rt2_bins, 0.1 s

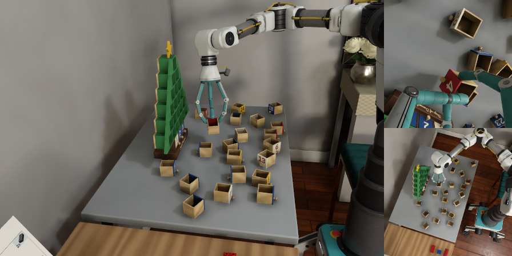R 594 -142 98, -5 25 -97, -12 96 25, 44, tips 0 30 179, 25 13 201, -25 13 201. Camera 515 976 653, 12 -88 -47, -99 -12 -5

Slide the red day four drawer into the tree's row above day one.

0 130 140 131 127 121 100 212 128 128 128 128 128 128 128 128 128
